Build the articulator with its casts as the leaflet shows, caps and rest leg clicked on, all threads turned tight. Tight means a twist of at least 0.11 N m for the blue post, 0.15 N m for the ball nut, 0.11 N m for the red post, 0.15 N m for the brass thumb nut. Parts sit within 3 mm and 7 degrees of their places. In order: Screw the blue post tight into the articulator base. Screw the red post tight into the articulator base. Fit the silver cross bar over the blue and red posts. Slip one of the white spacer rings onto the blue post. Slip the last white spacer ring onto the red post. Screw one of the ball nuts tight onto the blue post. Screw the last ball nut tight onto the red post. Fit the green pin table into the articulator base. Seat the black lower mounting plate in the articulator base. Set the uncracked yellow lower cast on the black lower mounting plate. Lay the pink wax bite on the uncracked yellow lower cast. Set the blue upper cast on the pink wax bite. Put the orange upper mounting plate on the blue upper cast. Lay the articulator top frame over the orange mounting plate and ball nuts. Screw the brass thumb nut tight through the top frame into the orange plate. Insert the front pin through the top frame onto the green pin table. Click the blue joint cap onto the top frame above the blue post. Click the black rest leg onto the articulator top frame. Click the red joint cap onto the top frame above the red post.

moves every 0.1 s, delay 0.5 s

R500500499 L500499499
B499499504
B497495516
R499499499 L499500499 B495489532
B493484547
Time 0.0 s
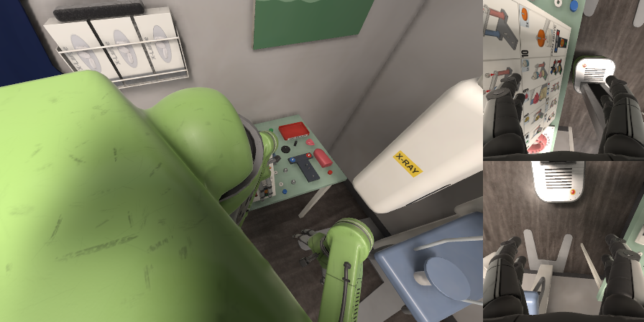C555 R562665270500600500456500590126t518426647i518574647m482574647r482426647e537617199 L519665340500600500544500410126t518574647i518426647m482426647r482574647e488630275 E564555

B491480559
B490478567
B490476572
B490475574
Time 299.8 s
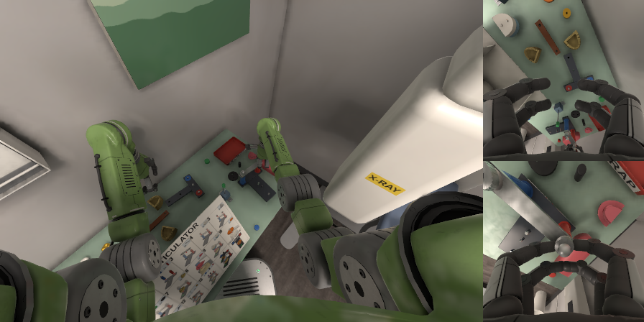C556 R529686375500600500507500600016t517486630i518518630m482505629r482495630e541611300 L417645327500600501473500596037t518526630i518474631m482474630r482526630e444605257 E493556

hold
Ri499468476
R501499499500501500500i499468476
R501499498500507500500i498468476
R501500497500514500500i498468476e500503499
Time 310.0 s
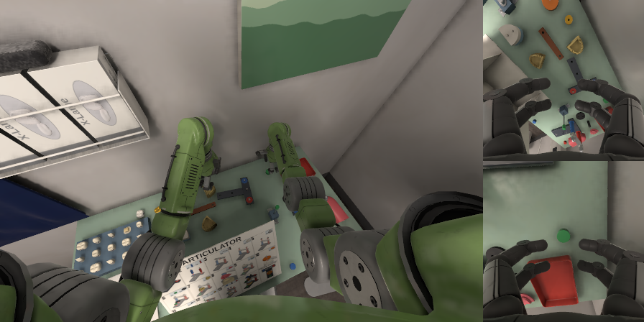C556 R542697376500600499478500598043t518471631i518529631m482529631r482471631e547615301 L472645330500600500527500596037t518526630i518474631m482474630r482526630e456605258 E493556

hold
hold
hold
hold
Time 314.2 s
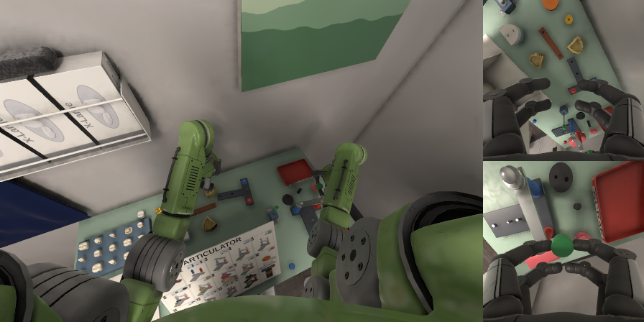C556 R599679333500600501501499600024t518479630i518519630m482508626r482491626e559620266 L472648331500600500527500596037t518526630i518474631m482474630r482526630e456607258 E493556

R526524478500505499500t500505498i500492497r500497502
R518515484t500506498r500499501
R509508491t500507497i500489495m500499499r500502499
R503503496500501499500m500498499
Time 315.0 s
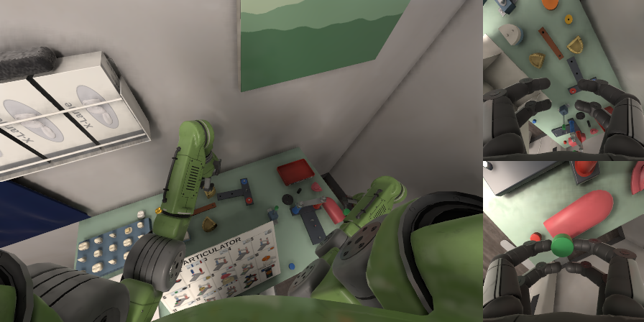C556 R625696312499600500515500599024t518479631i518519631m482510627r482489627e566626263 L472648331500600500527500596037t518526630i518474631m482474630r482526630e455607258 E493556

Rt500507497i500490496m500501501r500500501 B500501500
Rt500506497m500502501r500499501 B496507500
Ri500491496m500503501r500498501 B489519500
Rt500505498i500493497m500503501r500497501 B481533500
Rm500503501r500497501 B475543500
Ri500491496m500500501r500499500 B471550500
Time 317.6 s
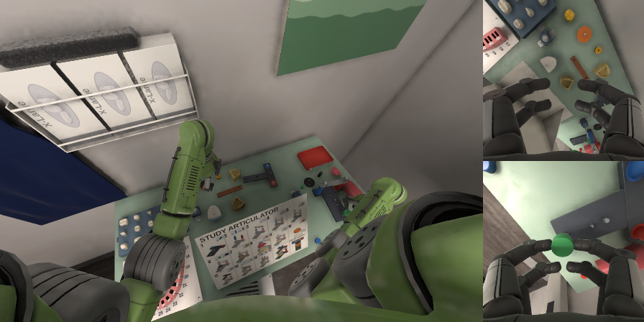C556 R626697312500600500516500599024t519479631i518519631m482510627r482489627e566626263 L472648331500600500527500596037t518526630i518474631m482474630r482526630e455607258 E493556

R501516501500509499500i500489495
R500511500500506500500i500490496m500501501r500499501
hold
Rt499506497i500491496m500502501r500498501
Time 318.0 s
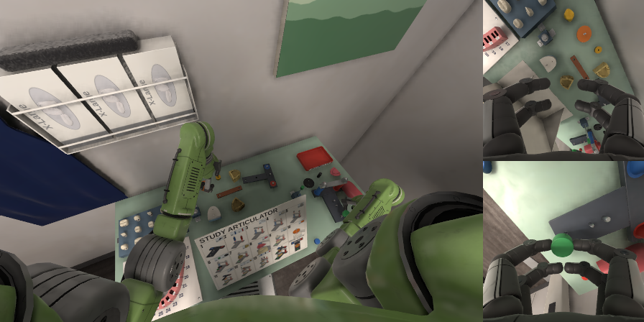C556 R626700312500600500520500598023t519479631i518519630m482508626r482492626e567626264 L472649331500600500527500596037t518526630i518474631m482474630r482526630e455608258 E493556

Ri500492497m500502501r500498501
Rt500505497m500502501r500498501
Rt500506497i500491496m500501500r500499500
Ri500490496m500499500r500501500
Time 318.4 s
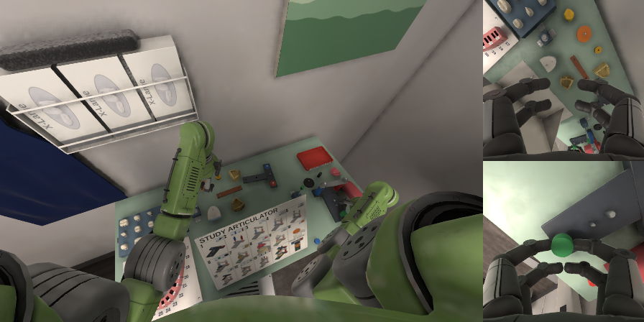C556 R626707312499600499532501595024t519479631i518519630m482508626r482491626e568627265 L472649331500600500527500596037t518526630i518474631m482474630r482526630e455607258 E493556

Rt500507497i500489495m500498499r500502499
Ri500488495m500497499r500503499
hold
Ri500489495
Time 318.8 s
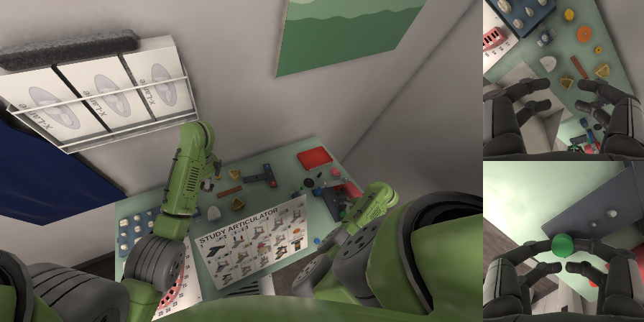C556 R626707312500600500532501595024t518479630i518519631m482510627r482489627e568627265 L472649331500600500527500596037t518526630i518474631m482474630r482526630e455607258 E493556

Ri500490495m500501500r500499500
Rt500506497i500491496m500503501r500497501
Rt500505498i500493497m500504502r500496502
Rt500504498i500494498m500504502r500496502
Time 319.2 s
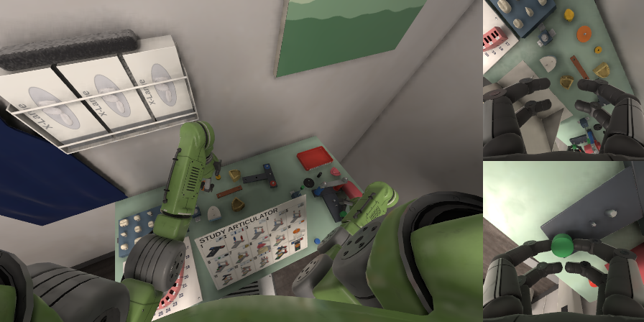C556 R626707312500600499532501595023t518479630i518519630m482508627r482491627e568627265 L472649331500600500527500596037t518526630i518474631m482474630r482526630e455607258 E493556

R499499499t500505498i500492497m500501501r500499501
Rt500506497i500490496m500498499r500502499
Rt500507497i500488495m500496498r500504498
Rt500508497
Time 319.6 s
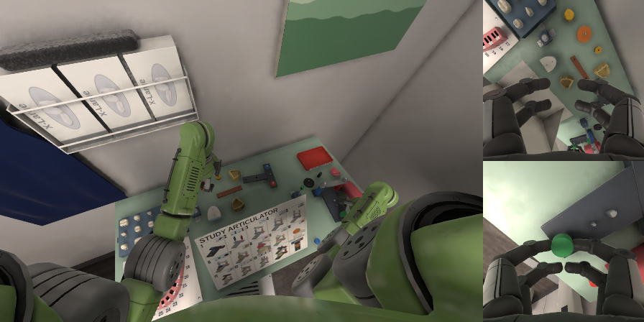C556 R626707312500600499532501595024t518479631i518519630m482510627r482490627e568627265 L472649331500600500527500596037t518526630i518474631m482474630r482526630e455607258 E493556

R499500500
R500502500t500507497i500489495
R500503500t500506497i500490495m500501500r500499500
R500504499t500505497i500492496m500503501r500497501
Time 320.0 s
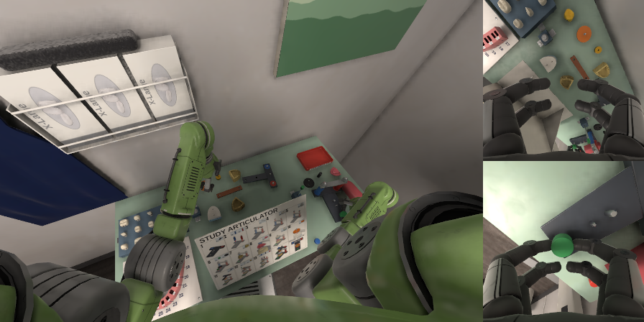C556 R626707312500600499532501595024t518479630i518519631m482510627r482490627e568627265 L472649331500600500527500596037t518526630i518474631m482474630r482526630e455607258 E493556

R499505499t500504498i500493497m500504502r500496502
R499505499
R499505499t500506497i500491496m500499500r500501500
R499505499501500499500t500508497i500489495m500497498r500503498
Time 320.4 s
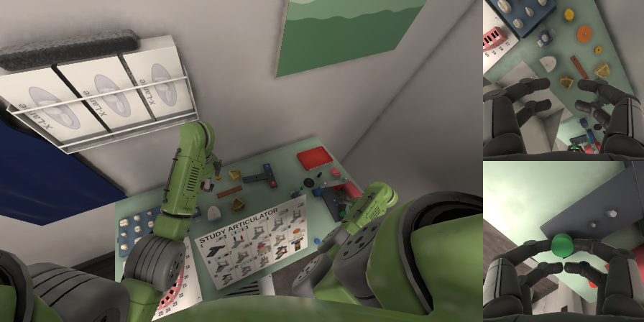C556 R627707313500600499532501595023t518479631i518519631m482508626r482492627e569627265 L472649331500600500527500596037t518526630i518474631m482474630r482526630e455607258 E493556

R499505499m500496498r500504498
R499504499
R499499499m500499500
hold
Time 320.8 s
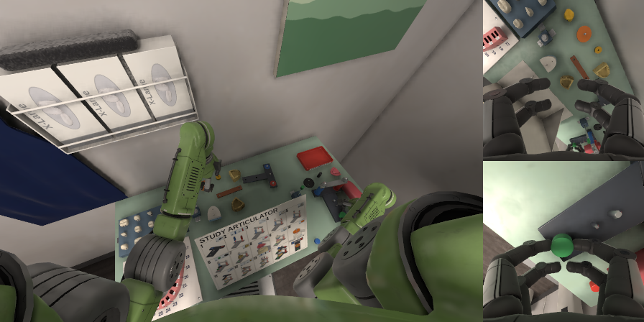C556 R626710313500600499532501595024t518479630i518519631m482511628r482488628e569627265 L472649331500600500527500596037t518526630i518474631m482474630r482526630e455607258 E493556

hold
hold
hold
hold
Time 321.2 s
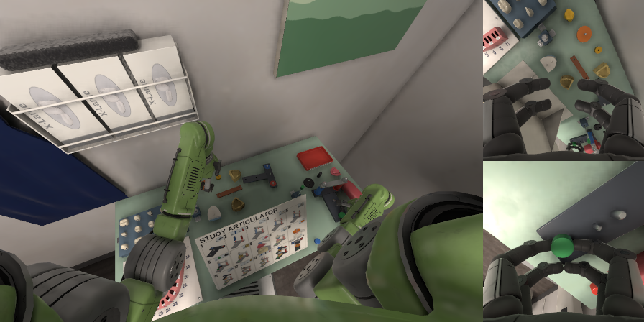C555 R627711313500600500532500595023t518480630i518519630m482508626r482492626e569628265 L472649331500600500527500596037t518526630i518474631m482474630r482526630e456607258 E493556

Rt500506497i500490496
R500498499t500503499i500496499
Rt500499500i500500501
Rt500499500i500501500m500501500r500499500
R499494499t500498499i500501499m500502500r500498500
R498487500t500498499i500502499m500503500r500496500
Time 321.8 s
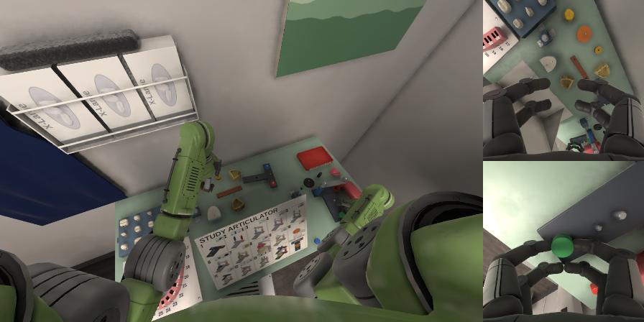C556 R626711313500600500532500595023t518480631i518519630m482508627r482492626e569628265 L472649331500600500527500596037t518526630i518474631m482474630r482526630e455607258 E493556

R495476505500503500500t500496500i500504500m500506501r500494501
R490468513500508501500t500492500i500510500m500516503r500485503
R482464525500516500500t500489503i500514505m500521505r500480505
R475464536500523500500t500488508i500517512m500523512r500477512
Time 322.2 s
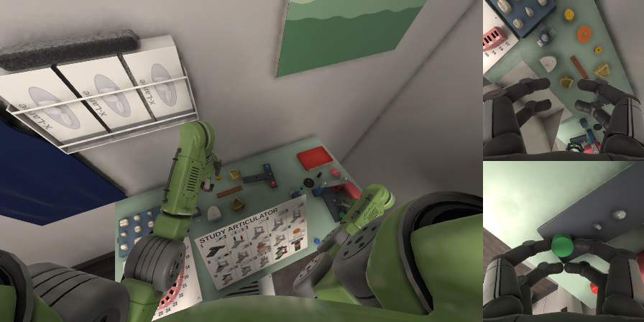C556 R626710312500600500532500595027t518477631i518521631m482509627r482491626e568628265 L472649331500600500527500596037t518526630i518474631m482474630r482526630e455607258 E493556

R471465542500527501500t500493508i500511509
R470465544500528501500i500504504m500509507r500490507
R470467544500528501500
R469473545500528501500t500500501
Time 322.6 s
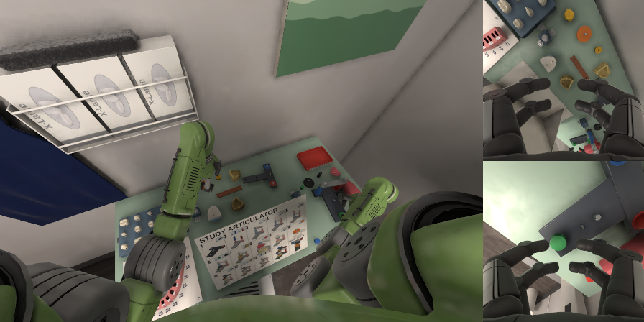C556 R623698318500600500543500590044t518469631i518530632m482522630r482478629e567624266 L472649331500600500527500596037t518526630i518474631m482474630r482526630e455607258 E493556

R468490546500528501500
R468510545500528500500
R474531537501528500500t500499500
R481544527501527500500
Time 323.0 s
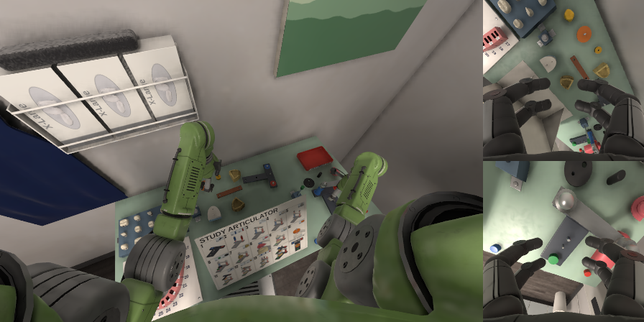C556 R611684336500600500574500567062t518462639i518540641m482539640r482461640e566617273 L472649331500600500527500596037t518526630i518474631m482474630r482526630e455607258 E493556

R488547515501524500500
R493542508501520500500
R497531502502514500500
R498518500502509500500
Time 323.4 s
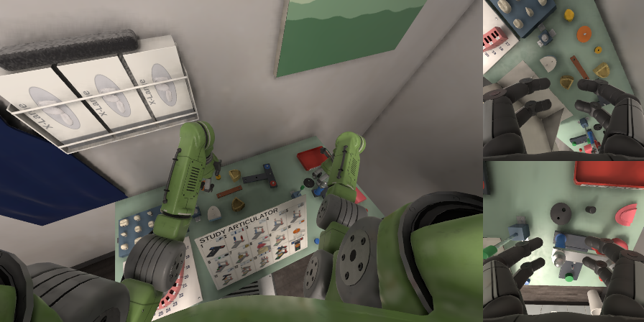C556 R598687355500600499595500532062t518462640i518540641m482539640r482461640e566613286 L472649331500600500527500596037t518526630i518474631m482474630r482526630e456607258 E493556

R499508499
hold
hold
hold
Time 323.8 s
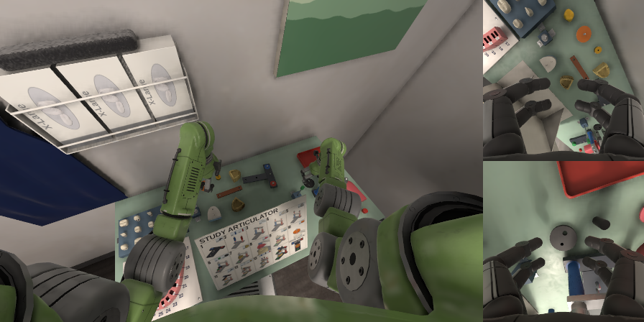C556 R595704360499600499600501504062t518461640i518540641m482539640r482461640e567615293 L472649330500600500527500596037t518526630i518474631m482474630r482526630e455607257 E493556

hold
hold
hold
R499503499500501499500
R500506500500502499500
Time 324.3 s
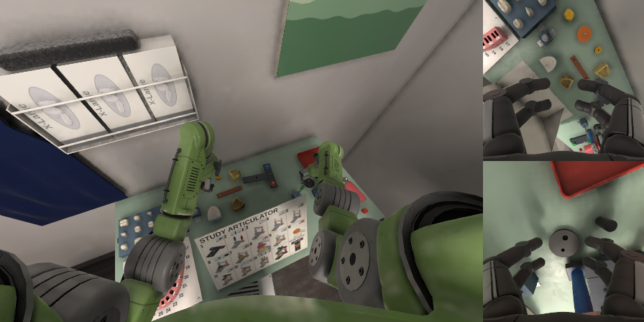C556 R595706360499600500600501500062t518461640i518540641m482539640r482461640e567616293 L472649330500600500527500596037t518526630i518474631m482474630r482526630e455607258 E493556

R500510500500502500500
R500512499
R499511499
R499507499
hold
R499500498
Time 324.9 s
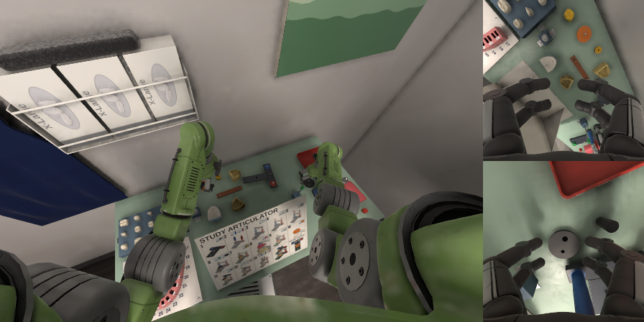C556 R595708361500600500600500498062t518461640i518540641m482539640r482461640e568616295 L472649331500600500527500596037t518526630i518474631m482474630r482526630e455607258 E493556

Ri500499500
hold
Rt500502498i500497496m500498496r500503496
R500501499t500506493i500491491m500492491r500508491
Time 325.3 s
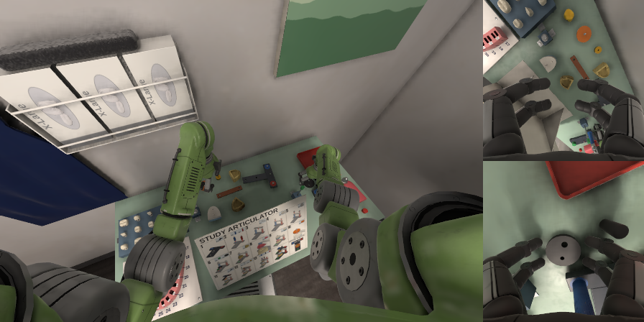C556 R595713360500600500600500498062t518461640i518540640m482539640r482461640e568617296 L472649330500600500527500596037t518526630i518474631m482474630r482526630e455607258 E493556

R500503499t500511491i500488491m500488491r500512491
R499503499i500489494m500489494r500511494
R499503499t500506497i500491498m500491498r500510498
R499504499t500501501i500498499m500498499r500502499
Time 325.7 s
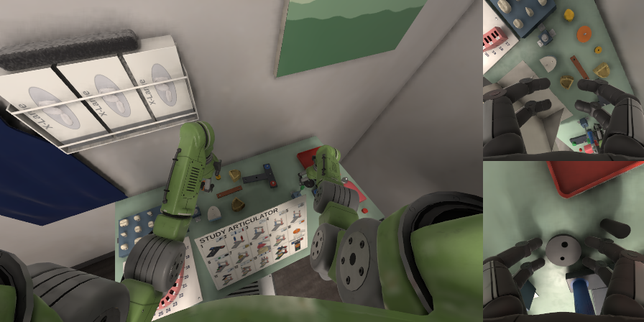C556 R595713360500600500600500498060t518462639i518538640m482538639r482462639e568617296 L472649331500600500527500596037t518526630i518474631m482474630r482526630e455607258 E493556

R499505498t500496507i500492497m500493497r500508497
Rt500501505i500487494m500487494r500514494
R499504498t500507501i500483493m500484493r500517493
Rm500485494
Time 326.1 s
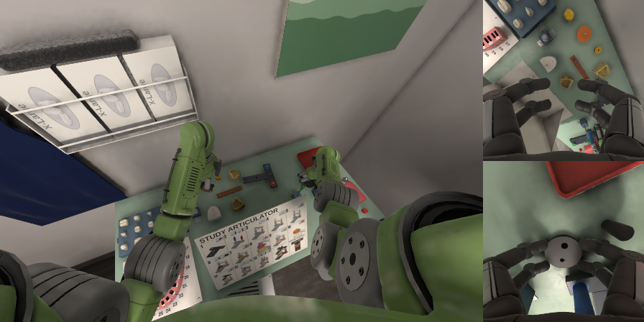C556 R595714361500600500600500498041t518471631i518529632m482529631r482471631e569617296 L472649331500600500527500596037t518526630i518474631m482474630r482526630e455607258 E493556

R499503498
R499499498r500518493
R499492498
R500478498
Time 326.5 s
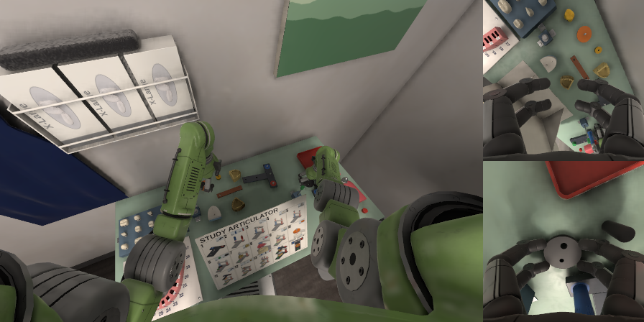C555 R595715361499600501600501498043t518469635i518528631m482528630r482470631e569617298 L472649331500600500527500596037t518526630i518474631m482474630r482526630e456608258 E493556

R500464497t500509498i500485494m500486495e495497488
R502451494500496500500
R504444491500492500500
R508441488500490500500
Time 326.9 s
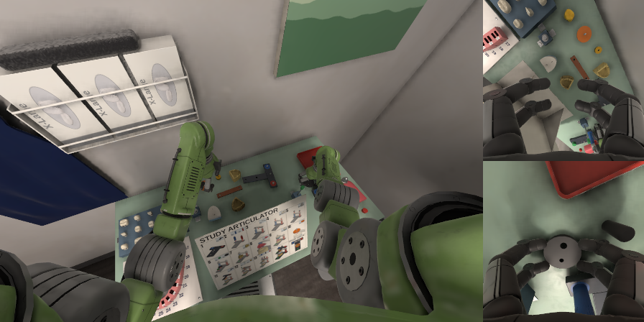C556 R595714361499600500600501498043t519469636i518528631m482527630r482470632e568617296 L472649331500600500527500596037t518526630i518474631m482474630r482526630e455607258 E493556

R512446483499490500500
R522461471499490500500
R531480459499490500500t500509496m500487495
R534499454499490501500
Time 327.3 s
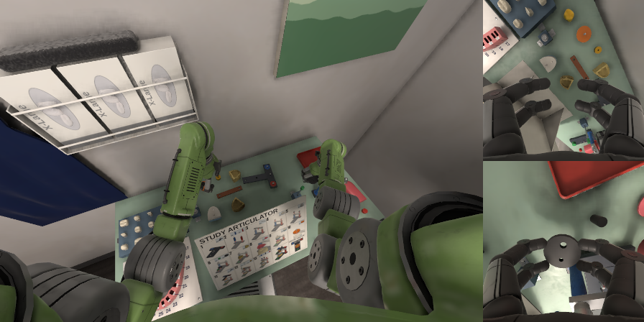C556 R596696359500600501600500503043t519469636i518528631m482527631r482470632e566615289 L472649330500600500527500596037t518526630i518474631m482474630r482526630e455608258 E493556

R532513456499490501500
R525532464499490500500
R518545474499491499500
R513545481500492499500
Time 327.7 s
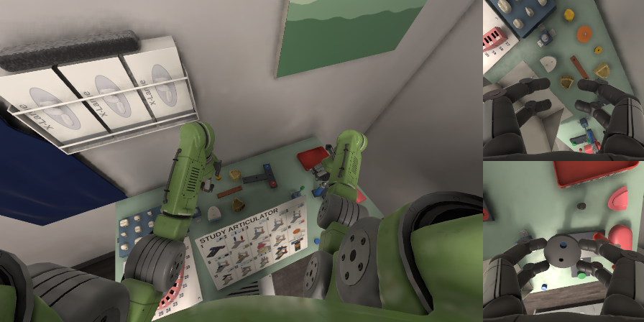C556 R605680348500600501598500518043t519469636i518528631m482527631r482470632e567612280 L472650331500600500527500596037t518526630i518474631m482474630r482526630e456608258 E493556

R510537485500493499500
R506526490500495499500
R503515494
R501506496t499509497i500485495m500487496
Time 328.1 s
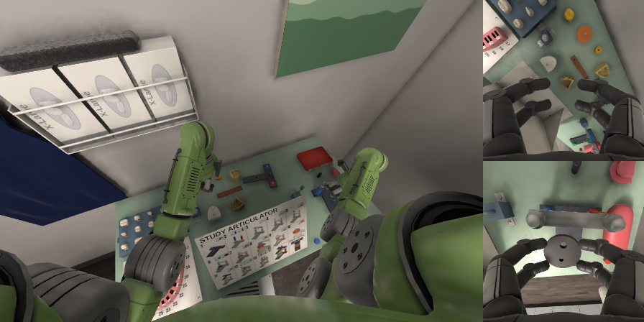C555 R615691333499600500595501531043t519469636i518528631m482527631r482470632e568617274 L472649331500600500527500596037t518526630i518474631m482474630r482526630e455608258 E493556

hold
hold
hold
hold
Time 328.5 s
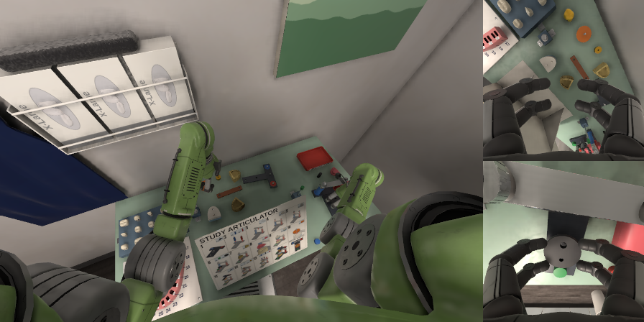C556 R619703329499600500592501538043t519469636i518528631m482527631r482470632e570621272 L472649331500600500527500596037t518526630i518474631m482474630r482526630e455608258 E493556

hold
hold
R500500499500500501500
R501501499498501502500
R501502499498502503500
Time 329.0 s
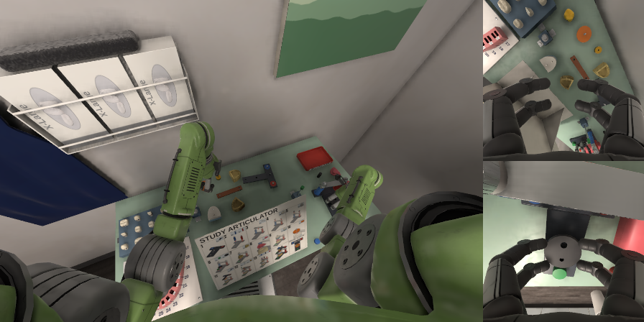C556 R619704329500600500592500538043t518470636i518529632m482528632r482470632e570622272 L472650331500600500527500596037t518526630i518474631m482474630r482526630e455608258 E493556

R500504500
R499505499
R499504499
R499499499
hold
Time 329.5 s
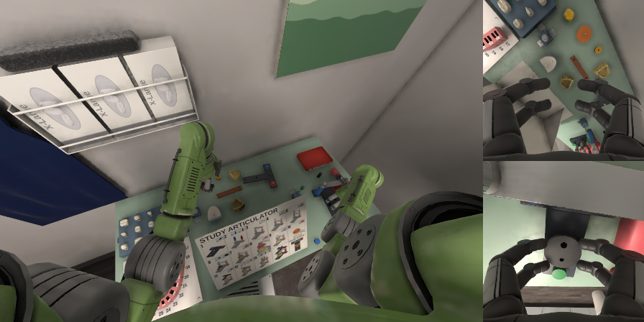C556 R619705329497600498593503537043t518470636i518529632m482528632r482470632e572621274 L472649331500600500527500596037t518526630i518474631m482474630r482526630e455608258 E493556

hold
hold
hold
hold
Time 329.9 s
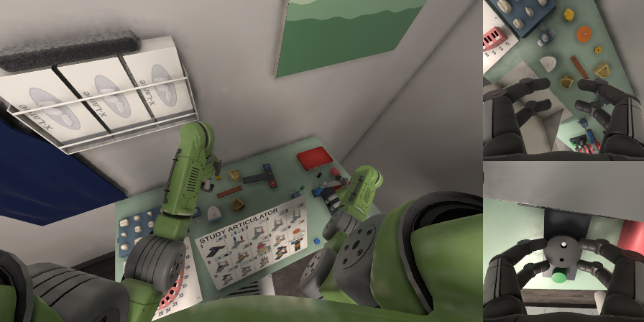C556 R619706329496600498593504536043t518469636i518529632m482528632r482470632e572621275 L472649331500600500527500596037t518526630i518474631m482474630r482526630e455608258 E493556

R499498499m500487496r500517493
R499496499
R499495499
R500495499
R500494499
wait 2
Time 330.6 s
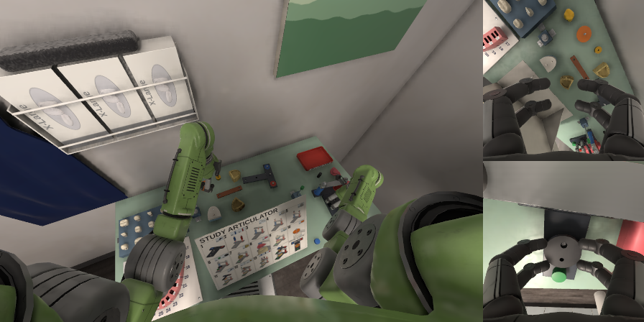C556 R619706329497600498593504536043t518470636i518529632m482528632r482470632e572621275 L472649331500600500527500596037t518526630i518474631m482474630r482526630e455608258 E493556

hold
hold
hold
hold
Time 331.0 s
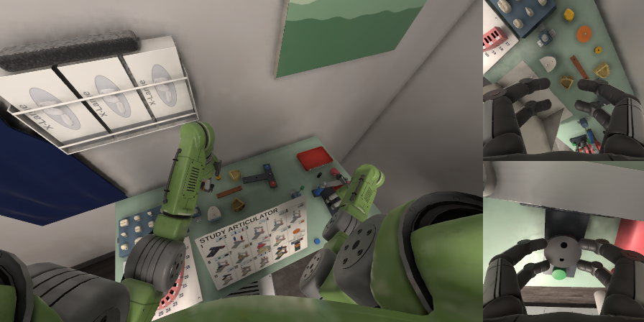C556 R619704329497600498593504536043t518470636i518529632m482528632r482471632e572621274 L472649331500600500527500596037t518526630i518474631m482474630r482526630e455608258 E493556

hold
R499499498
R499500498
R499502498
R499504498
R499505499m500486495r500516494
R499505499500500499500
R499505499
R499505498
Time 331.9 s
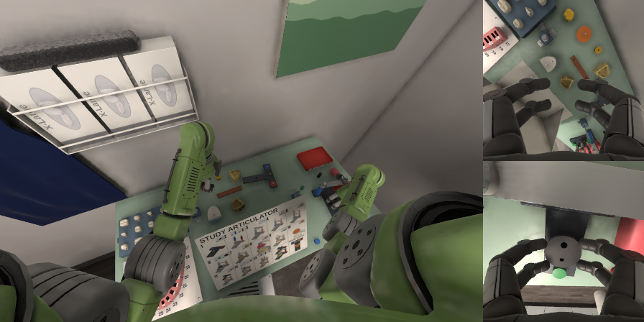C556 R619704328497600498593504536043t518470636i518529632m482528632r482471632e572621274 L472649331500600500527500596037t518526630i518474631m482474630r482526630e455608258 E493556

R500505498
R500505498
R499505498
R499505498
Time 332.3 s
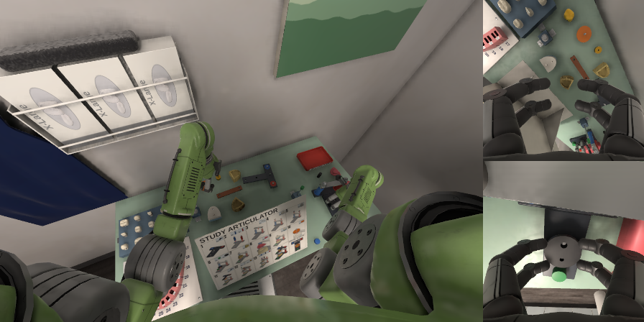C556 R619707328497600498593503537043t518470636i518529632m482528632r482471632e572622274 L472649331500600500527500596037t518526630i518474631m482474630r482526630e455608258 E493556

hold
hold
R499499499
hold
